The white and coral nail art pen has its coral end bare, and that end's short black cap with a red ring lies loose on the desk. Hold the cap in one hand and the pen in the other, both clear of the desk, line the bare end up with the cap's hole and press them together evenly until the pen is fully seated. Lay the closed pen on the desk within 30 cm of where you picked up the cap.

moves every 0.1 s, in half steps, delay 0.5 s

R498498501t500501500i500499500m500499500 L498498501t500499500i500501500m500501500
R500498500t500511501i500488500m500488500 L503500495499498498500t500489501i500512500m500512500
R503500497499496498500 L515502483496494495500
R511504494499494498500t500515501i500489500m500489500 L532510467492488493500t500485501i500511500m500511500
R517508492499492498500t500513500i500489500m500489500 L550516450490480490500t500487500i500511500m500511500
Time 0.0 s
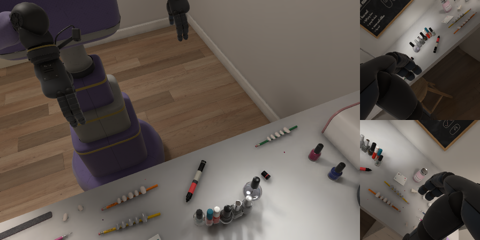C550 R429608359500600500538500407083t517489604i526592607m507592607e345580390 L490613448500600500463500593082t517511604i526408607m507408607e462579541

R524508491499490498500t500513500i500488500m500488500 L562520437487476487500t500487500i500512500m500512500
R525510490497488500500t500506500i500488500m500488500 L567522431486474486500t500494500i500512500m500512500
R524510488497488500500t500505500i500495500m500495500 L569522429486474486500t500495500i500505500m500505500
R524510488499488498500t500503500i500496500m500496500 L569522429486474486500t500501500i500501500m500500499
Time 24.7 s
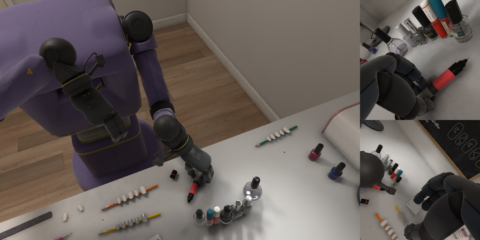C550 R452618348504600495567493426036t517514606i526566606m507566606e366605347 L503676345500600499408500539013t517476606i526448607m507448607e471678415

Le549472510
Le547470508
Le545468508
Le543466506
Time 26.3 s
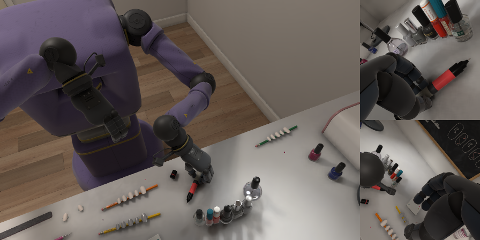C550 R452618348504600495567493426036t517514606i526566606m507566606e366605347 L503676345500600500408500539009t516473605i526448606m507448606e510652423

L498498501500500500500e508452494
Le507452492
R498500501 L498496501e504456492
R503514500 L498488501e501468494
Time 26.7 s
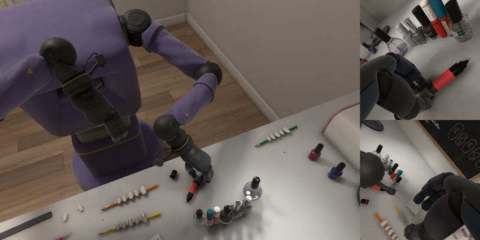C550 R452618348504600495567493426036t517514606i526566606m507566606e366605347 L503676346500600500408500539009t516473605i526449606m507448606e515642423

R507532499 L500476503e499476496
R512558498501498502500 L500454503500500503500e502476499
R517578496 L501434502499500508500e503472500
R525584496503498500500 L503414503498500514500
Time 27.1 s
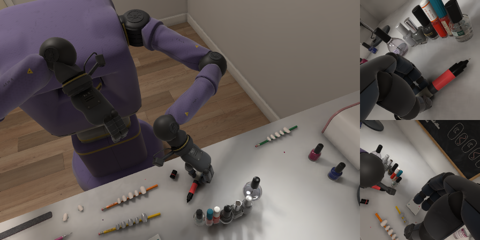C550 R452618348504600495567493426036t517514606i526566606m507566606e367605347 L503676346500600500408500539009t516473605i526448606m507448606e517631423

R534578498504498502500e522538508 L505406506498500517500t506467484m500513494
R552566501503498503500e538506521 L508414507498500520500
R571550505503496503500e552478533 L509432508499500524500
R573540505e561476541 L510454510497498528500
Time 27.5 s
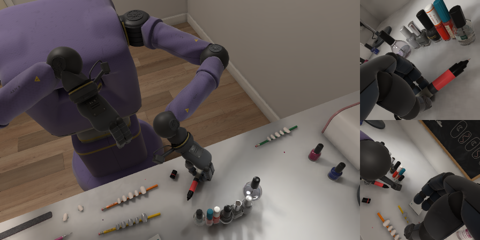C550 R454626347504600495567494426036t517514606i526566606m507566606e367609347 L503672346499600500408499539009t516473605i526448606m507448606e518625423

R567540503503498500500e561498544 L513474510497498531500
R549548504e549520535 L514482512496500534500
R532558505 L513488513496500534500
R521560501 L512492511498500532500
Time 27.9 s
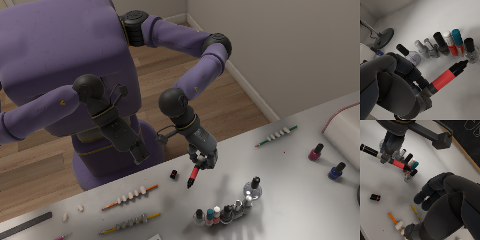C550 R462643347502600498568497427036t517514606i526566606m507566606e372616349 L505654347486599499409488539009t517473605i526448606m507448606e520617426

R516556500500500500500 L512492511498500530500
R508544501 L509494508498500522500
R504526502 L505494506498500514500
R498510501
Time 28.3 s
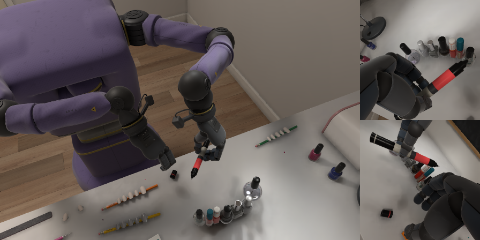C550 R477654347500600500569500428036t517514606i526566606m507566606e384614357 L507647349464593497414468539009t517473605i526448606m507448606e523617431

hold
R496498501
hold
hold
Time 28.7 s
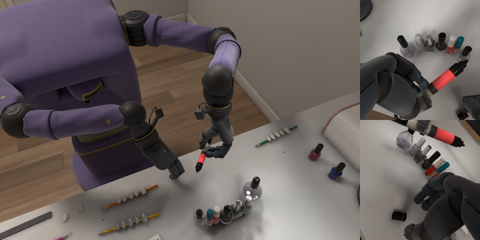C550 R481666347500600500569500428036t517514606i526566606m507566606e388621361 L510646350445583495423451540009t517473605i526448606m507448606e525619435

hold
L496498501
hold
hold
hold
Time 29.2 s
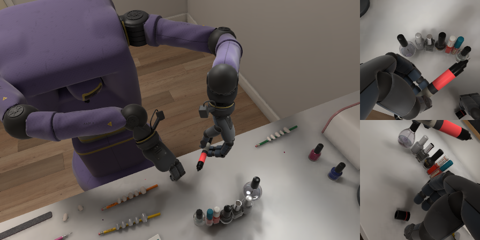C550 R481668347500600500569500428036t517514606i526566606m507566606e388622361 L510645351442582495424449540009t517473605i526448606m507448606e525619436

R500504500500496500500
R502512499500492500500
R503520500500490500500
R503524500499490498500t500501500
R500522500t501510499i500494499m500497500
R498520501t500503500i500497500
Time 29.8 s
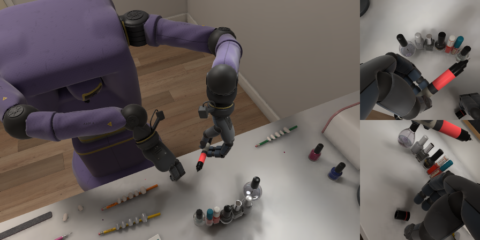C550 R481668347500600500569500428036t517514606i526566606m507566606e388622361 L510646351442582495424449540009t517473605i526448606m507448606e525619436

R497514503t501513497i500491498m500496499
R497510503500500500500t500499500i500500501m500501500
Rt499497501m500501501
Ri500502501m500502501
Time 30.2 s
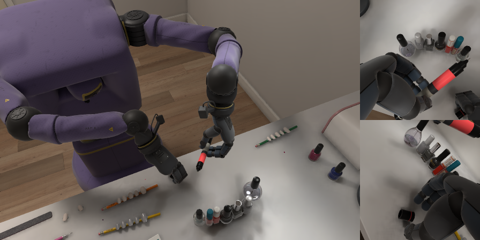C550 R483673347500600500574500433036t517514606i526566606m507566606e389625361 L510646351442582495424449540009t517473605i526448606m507448606e525619436

Rt499494501
Rt499495501
Rt499494500
Rt500503500i500495500m500495500
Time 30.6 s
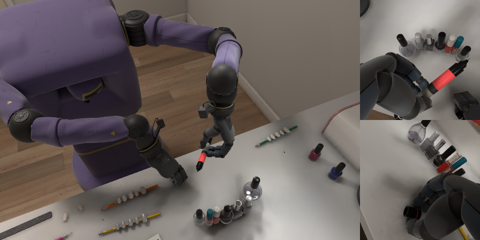C550 R483677347500600500574500433022t518524604i526561606m507561606e389628362 L510646351442582495424449540009t517473605i526448606m507448606e525619436

Rt500504500
R497498503i500495500m500495500
Rt500505500i500495500m500495500
Rt500505500i500495500m500495500
Ri500495500m500495500
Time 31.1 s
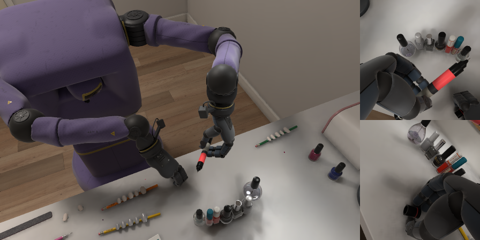C550 R483676347500600500574500433028t517519606i526563607m507563607e389627362 L510646351442582495424449540009t517473605i526448606m507448606e525619436

Rt500505500i500495500m500495500
Rt500505500i500495500m500495500
Rt500502500i500499500m500495500
R496498501t500501500i500501500m500494500
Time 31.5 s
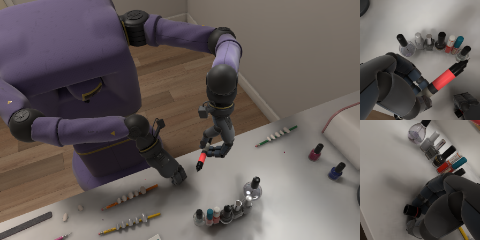C550 R483676347500600500574500433020t517521606i526557607m507557607e389627362 L510646351442582495424449540009t517473605i526448606m507448606e525619436

R496490501t500501499
R496478498m500494499
R495454497499500498500m500493499
R491430492495498497500t501504499i500498499m500498499 L497496503
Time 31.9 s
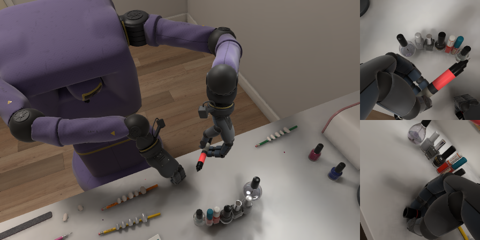C550 R483676347500600500574500433012t517524606i526552607m507552607e389627362 L510646351442582495424449540009t517473605i526448606m507448606e525619436

R489412483493496495500t502517495i500490495m500494497 L494496502
R486404476492496493500t504529489i500482490m500489495 L491498502500498503500
R481410467490494490500t505536483i500477486m500486493 L476498499502496509500
R476424458487494490500m500487494e467466475 L456498497504496515500
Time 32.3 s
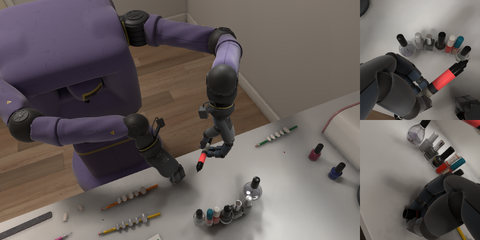C550 R483674347500600500574500433012t516523606i526551607m507551607e389627361 L510646351442582495424449540009t517473605i526448606m507448606e525619436

R471442444486494488500t511532484e459476471 L429500495503494523500
R466456435484492487500m500488494e454490468 L411502495504490530500
R465462431483490485500t513525489i500482489m500490495e451498468 L401502492506490533500
R465466431483492485500t513521492i500484492m500491496 L400502491508490535500
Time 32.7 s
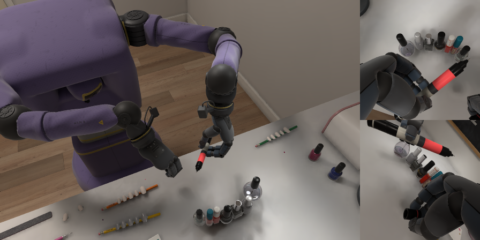C550 R481657343504600495576494435007t514526605i526549606m507549606e385619358 L509646351442581495424448539009t517473605i526448606m507448606e525619436

R469472443486494488500t514521492 L410500490505490532500
R475476456488494492500t514522491 L426498490503492526500
R482484478491496495500 L453496489503496516500e489506480
R489492493495498497500 L474496490502498509500
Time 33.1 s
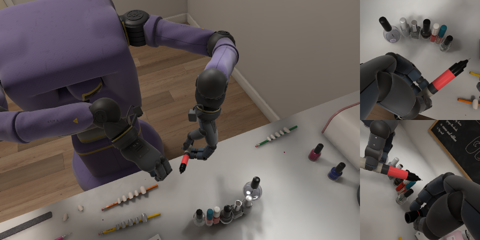C550 R476644331513598485578481440002t509530604i526548606m507548606e376613351 L495646350429570493432435534009t517473605i526448606m507448606e524621433

Rt513525490i500483490m500490495 L489496496
hold
Rt514526489i500482490 L498496501
Rt514527488
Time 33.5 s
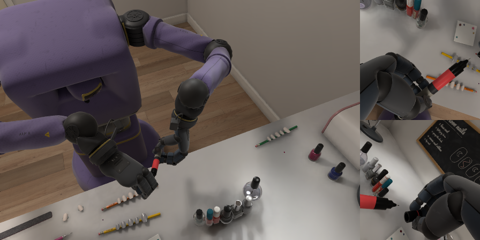C550 R470638317522594475579467448004t511528605i526548606m507548606e366613346 L476646347416553491447420526009t517473605i526448606m507448606e521626428

Ri500482489m500489494
Rt514528487
Rt515529486i500481489
Rt515530486i500481489
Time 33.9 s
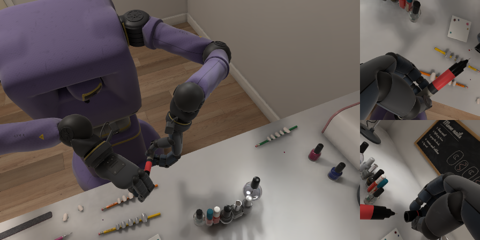C550 R469637316524593473579465449004t512528605i526548606m507548606e364613345 L472646346414549490450417525009t517473605i526448606m507448606e520626426

Rt515530485i500481488m500489494
Rt515531485i500480488
Rt515532484m500488494
hold
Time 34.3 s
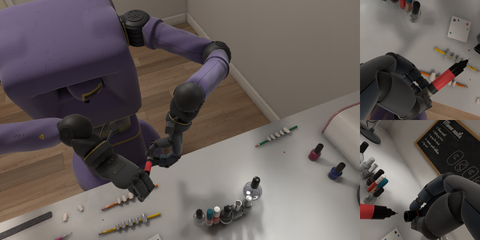C550 R469637316524593473579465449004t512528605i526548606m507548606e365613345 L472646346414549490450417525009t517473605i526448606m507448606e520626426

Rt516533482i500479487m500488493 L498498501498498501500
R498496504502502499500m500487493 L497498500
R498496504506504498500 L496500498496496501500
R498496507506504498500 L493502498493494501500
R498498507506506498500 L493502498493494501500
R498498507506504498500 L493502495496496501500
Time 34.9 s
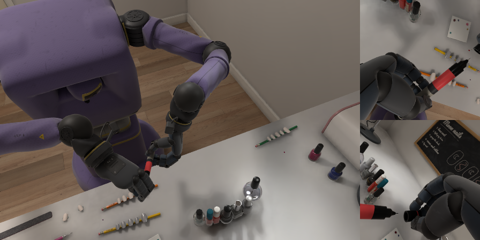C550 R469637316524593473579465449004t512528605i526548606m507548606e365613345 L472646346414550490450417525009t517473605i526448606m507448606e520626426

R496498508504502499500 L494500492496498501500
R496500511t517533482 L495496491
R497500513 L498494491
R496500511 L499494493
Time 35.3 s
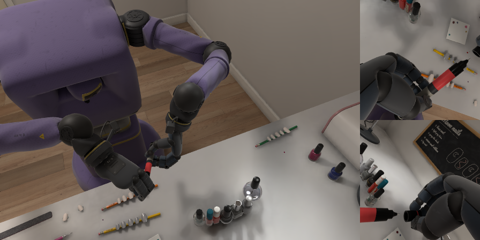C550 R469637317524594475577466446004t513528605i526548606m507548606e365613345 L472647345413548486450418526009t517473605i526448606m507448606e521627427

R496500511 L499494493
R497500513 L498494491
R499500511 L498494491
R500502516t518534481 L497492490
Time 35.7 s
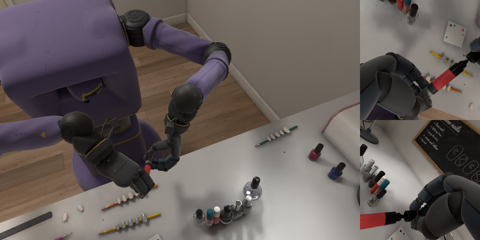C550 R469637319525594478576467444004t513528605i526548606m507548606e365614345 L471647343413547483450418528009t517473605i526448606m507448606e521627427

R499502518 L498490488
R501504520 L498490488
R502504522
Rt518532482m500485492 L498490491
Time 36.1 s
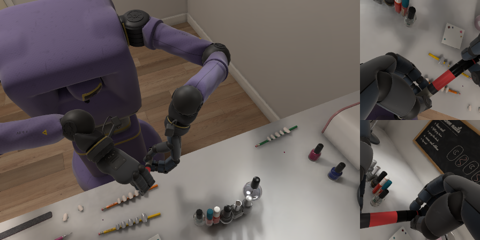C550 R469638320524594477576467444004t513528605i526548606m507548606e365614345 L472647341413547483450418528009t516473605i526448606m507448606e520627426

hold
Rt507531484m500487493 Lt506466483
hold
R505502519
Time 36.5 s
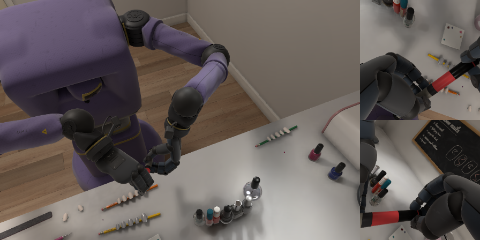C550 R468638320524594476575466443004t513529605i526549606m507549606e364614345 L472647340414548484450418527009t515473605i526448606m507448606e519627424

R504502515 L499490496
R503502510t511528486i500477485m500486493 L498492501
R502500506 L498494504
R500498503 L499494506
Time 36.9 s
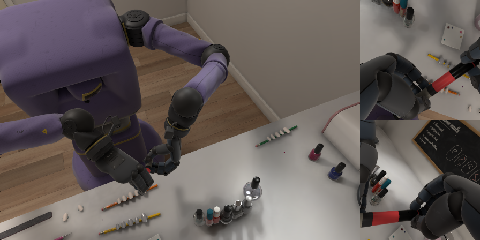C550 R468638320524594476575466443004t513529604i526549607m507549607e364614345 L472647340414548484450418527009t514473605i526448606m507448606e519627424

R499498498t513528486 L498496507
R499498498500500500500
L498498504
R496496498
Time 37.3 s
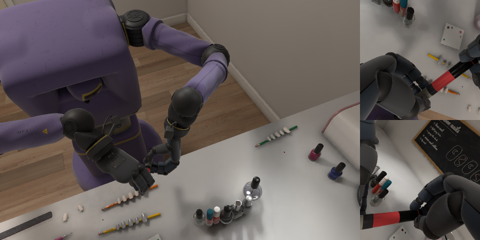C550 R469638321524594477575467443002t510532603i526549607m507549607e365614345 L471647340413547484450418528009t515473605i526448606m507448606e519627425

hold
hold
R496496501t507516494i500488494m500494497 L498498501
Rt500501500i500501500m500501500
